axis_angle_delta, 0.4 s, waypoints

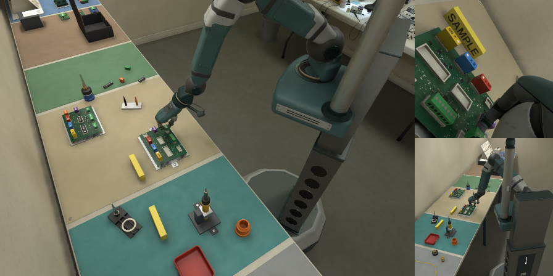R 495 335 49, 25 -15 -96, 52 85 0, 1, tips 15 35 124, 16 57 125, 7 45 63. Base. Camera -47 902 849, 35 -57 -75, -85 -53 1

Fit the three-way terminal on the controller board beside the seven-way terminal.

position: 0.0 0.0 -0.6; rotation: -0.03 0.01 1.00 0.5; gripper: 0.0; thumb: 0.2 1.9 -0.8; index: 0.4 -1.9 -0.8; middle: 0.0 0.0 0.0
base: 0.0 0.0 0.0
